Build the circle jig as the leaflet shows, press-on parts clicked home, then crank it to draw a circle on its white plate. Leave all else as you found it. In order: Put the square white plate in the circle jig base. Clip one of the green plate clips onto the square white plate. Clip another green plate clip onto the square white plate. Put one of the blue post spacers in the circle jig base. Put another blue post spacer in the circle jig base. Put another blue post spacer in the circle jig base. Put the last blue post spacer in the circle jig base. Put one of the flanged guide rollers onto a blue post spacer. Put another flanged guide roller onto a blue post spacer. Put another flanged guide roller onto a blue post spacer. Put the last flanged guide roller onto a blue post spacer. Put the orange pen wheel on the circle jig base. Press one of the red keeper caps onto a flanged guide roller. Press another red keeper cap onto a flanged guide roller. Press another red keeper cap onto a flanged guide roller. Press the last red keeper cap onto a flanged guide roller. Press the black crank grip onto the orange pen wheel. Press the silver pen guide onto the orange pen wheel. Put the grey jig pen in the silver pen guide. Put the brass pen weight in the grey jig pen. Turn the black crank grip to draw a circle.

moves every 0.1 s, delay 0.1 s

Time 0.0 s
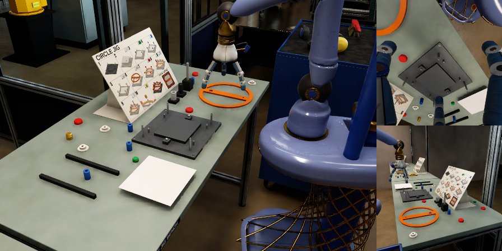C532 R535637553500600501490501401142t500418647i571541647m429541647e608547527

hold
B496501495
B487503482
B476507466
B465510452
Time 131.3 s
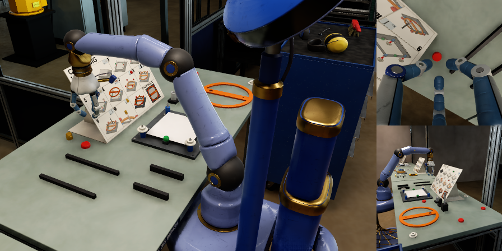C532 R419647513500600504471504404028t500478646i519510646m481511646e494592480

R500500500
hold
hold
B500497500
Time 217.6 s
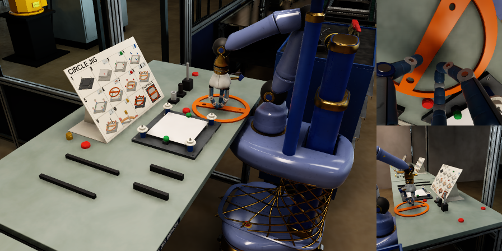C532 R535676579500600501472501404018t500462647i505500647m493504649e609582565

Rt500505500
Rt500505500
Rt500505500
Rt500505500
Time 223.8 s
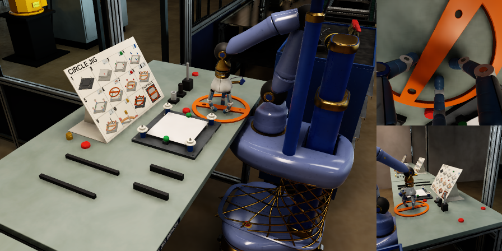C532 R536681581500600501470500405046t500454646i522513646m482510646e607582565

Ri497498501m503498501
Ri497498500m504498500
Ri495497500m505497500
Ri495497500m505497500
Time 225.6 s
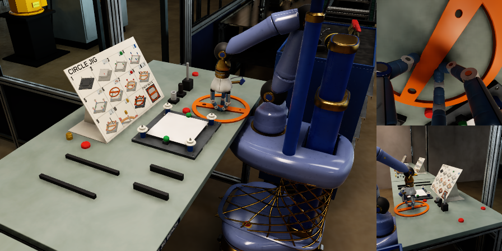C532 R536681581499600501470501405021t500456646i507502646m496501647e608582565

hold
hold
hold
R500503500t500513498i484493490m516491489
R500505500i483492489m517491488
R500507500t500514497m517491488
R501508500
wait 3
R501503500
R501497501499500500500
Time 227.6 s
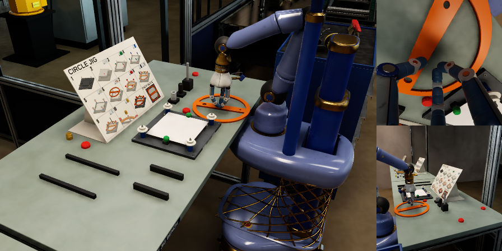C532 R535676578497600495469494405013t500469646i507502648m494500647e611582565

Rt500505500
Rt500505500
Rt500506500
Rt500508500i508505499m492507499
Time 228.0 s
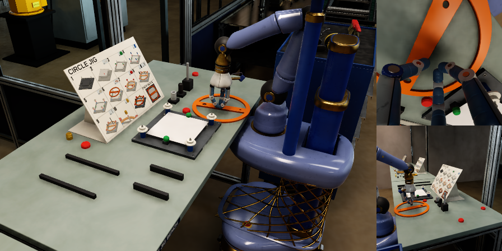C532 R535676578497600494469494405010t500475647i506503648m494501648e610582565

R502501503502500499500t500501500i514509499m486511499
R503501507503500498500t500493500i518511499m482512499
R503501508504501498500t500486500i519512500m481512500
R503501507504501499500t500483500i518511500m482511500
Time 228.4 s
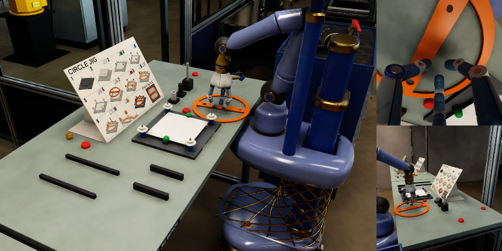C532 R536676580499600497469497405031t500474647i520511647m480511646e610582565

R502501504502500499500t500482500i518510500m482510500
Rt500482500i517510500m483510500
Rt500486500i513508500m487507500
hold
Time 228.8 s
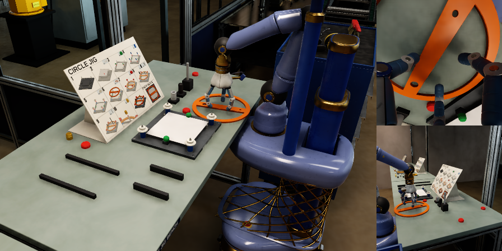C532 R537676582500600500469500405077t500453647i540523647m460523647e610582565

Rm496502500
hold
hold
R499505500
R499510500
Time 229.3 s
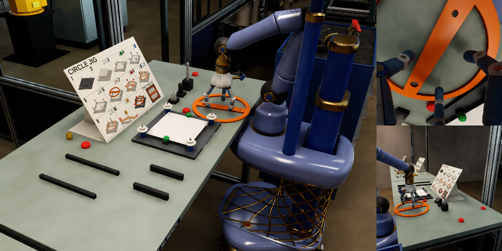C532 R537676582500600500469500405089t500447647i545527647m455526647e610582565

R499511500
R499510500
R499506500
R500502500
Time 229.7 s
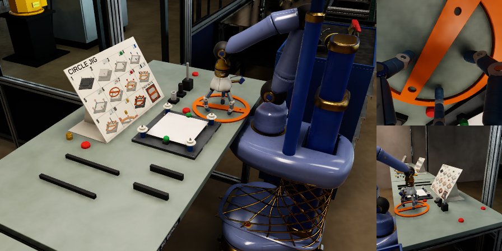C532 R536681582500600500469500405089t500447647i545527647m455526647e607581566

hold
Rt500502500i498498500m503499500
Rt500505500i496497500m504498500
hold
Rt500505500m505498500
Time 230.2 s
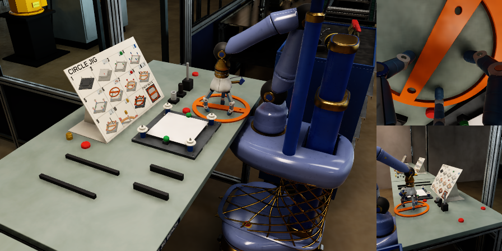C532 R536681582500600500469500405087t500449647i545526647m455526646e607581566

Rt500505500i496498500m505498500
Rt500505500i496498500m504498500
Rt500500499i496497500m504497500
Rt500499500i496497500m504497500
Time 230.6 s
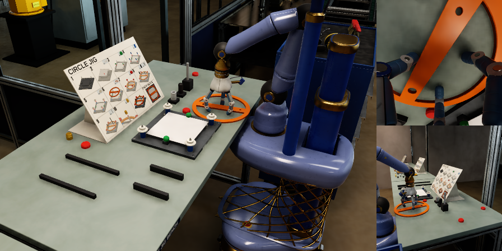C532 R536681582500600500469500405078t500454647i542524647m459524646e607581566

Ri496497500m504497500
Ri496498500m504498500
Ri496498500m504498500
Ri496498500m504498500
Ri496498500m504498500
Ri496498500m504498500
Ri496498500m504498500
Ri496498500m504498500
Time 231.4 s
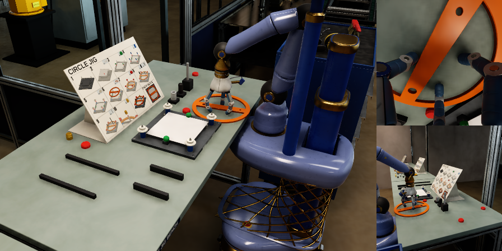C532 R536681582500600500469500405070t500453647i536521647m465520646e607581566

Ri496498500m504498500
Ri496498500m504498500
Ri496498500m504498500
Ri496497500m504498500
Ri496497500m504498500
Ri496497500m504498500
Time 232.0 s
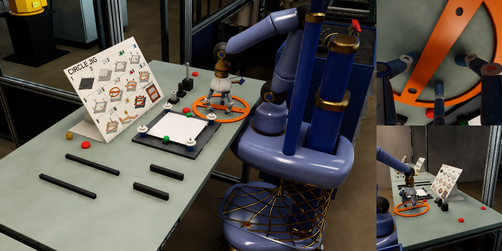C532 R536681582500600500469500405063t500453647i532519647m470517646e607581566

Ri496498500m504498500
Ri496498500m503498500
Ri496498500m503498501
Ri496498500m503498500
Ri496498500m504498500
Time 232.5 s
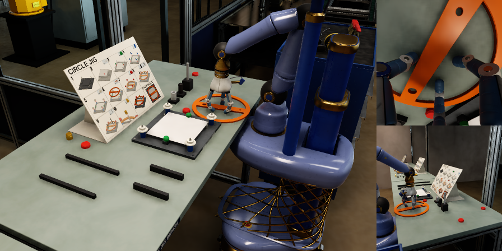C532 R536681582500600500469500405057t500453647i528516646m474515646e607581566

Ri496498500m504497500
Ri496498500
Ri496498500m504498500
Ri496498500m504498500
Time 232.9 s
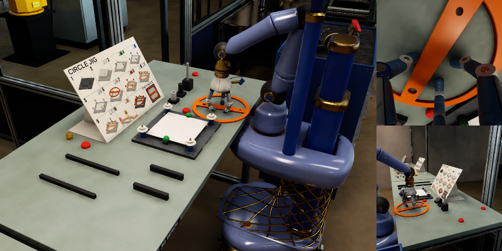C532 R536681582500600500469500405051t500453647i524514646m478513646e607581566

Ri496498500m504498500
Ri496498500m504498500
Ri496498500m504498500
Ri496498500m504498500
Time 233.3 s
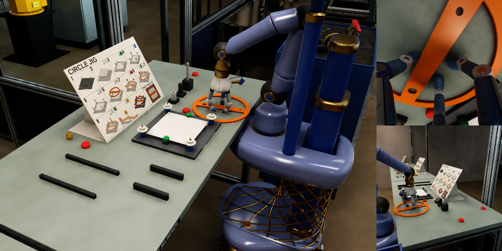C532 R536681582500600500469500405045t500453647i520512646m482511646e607581566

Ri496498500m503498500
Ri496498500m503498500
Ri496498500m503498500
Ri497498500m503498500
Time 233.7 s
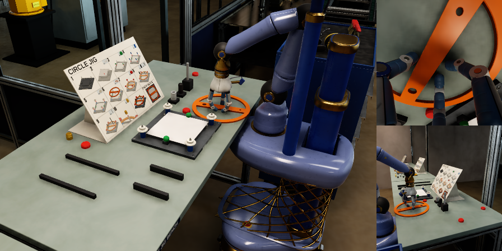C532 R536681582500600500469500405039t500453647i516510646m486508646e607581566

Ri497498500m503498500
Ri497498501m503498501
Ri497498501m503498501
Ri496498500m504498500
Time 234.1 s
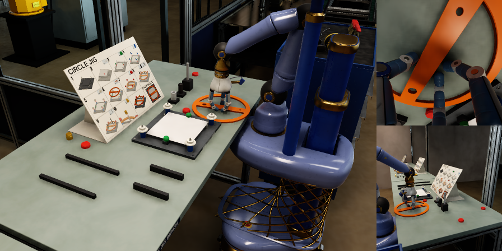C532 R536681582500600500469500405033t500453647i512508646m489506646e607581566

Ri495497500m505497500
Ri495497500m505497500
Ri496497500m504498500
Ri495497500
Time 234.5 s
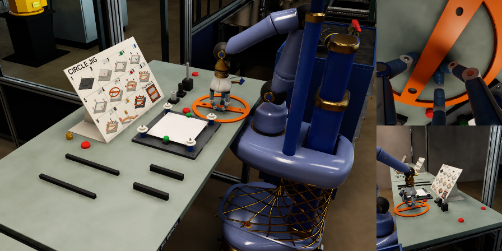C532 R536681582500600500469500405027t500453647i508505647m494504647e607581566

Rt500504499i495497497m505498497
Rt500508498i491495494m509495494
Rt500511498i488494492m513493492
Rm512494493
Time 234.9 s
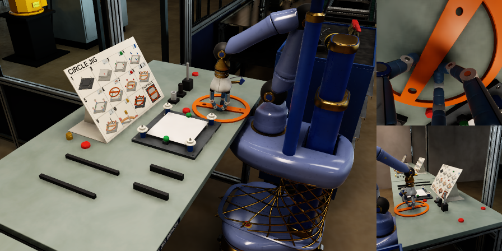C532 R536681582500600500469500405022t500456646i506502646m495502646e607581566

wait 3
R500502500
R500504500
R500505500
R500506500
Rt500509499i489495494
hold
hold
Rt500517497i481491487m520490487
Rt500528492i471485475m530484474
Rt500532490i467483470m533482469
Ri467483469m533482468
hold
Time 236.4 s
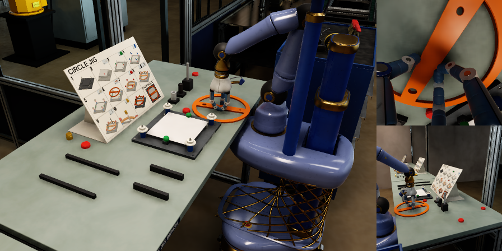C532 R536682582500600501469501405019t500457646i506501645m496501645e607581566

Rt500531490
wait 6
R500501500
R500496500
R500490500497500501500
R500487499495500502500t500522492i468485471m532484470
R498485497496500502500t500523492i467485470m532484469
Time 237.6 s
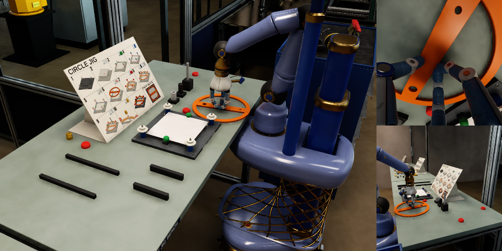C532 R536679582499600499469499405014t500464645i506500645m496499645e608582566

R497488494498500501500
R497495494
R498503494t500524491
R498509497
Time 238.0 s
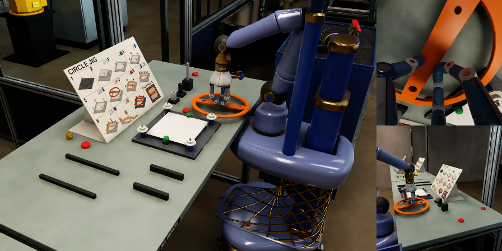C532 R535675580497600495469495405014t500464645i506499645m496499645e610582565

R499511499
R500507500
hold
hold
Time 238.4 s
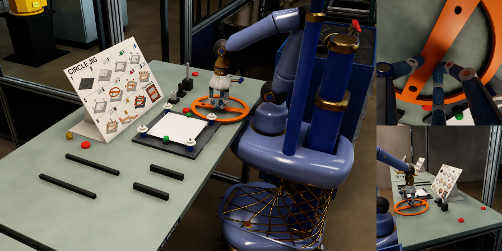C532 R534678579497600495469495405014t500464645i506500645m496500645e608582566

Rt500521493i472488476m527487475
Rt500506499i497502495m502501495
Rt500489502i526519503m470520503
Rt500483502i539526502m463524503
R500502499t500479502i537523503m463523503
Rt500481501i523514499m476514499
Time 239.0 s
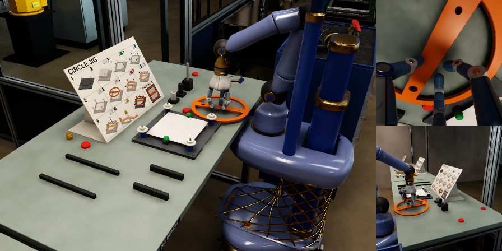C532 R534678579497600496469495405045t500459646i522513647m478513647e608582566

Rt500495500i510506499
Rt500501500m495503499
R500498500502499499500t500504500
R500494499504499498500
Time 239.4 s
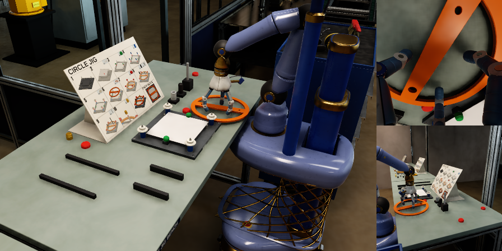C532 R534679579497600495469495405091t500444647i545526647m455526647e608582567

R500494499504500499500
hold
R500499500501500499500
hold
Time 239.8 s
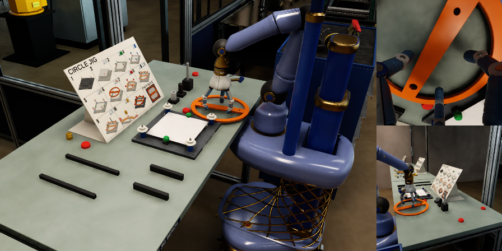C532 R535677578499600500469500405090t500446647i546527647m454526647e609582566

R500500500500500500500
hold
R500501500
R499504500
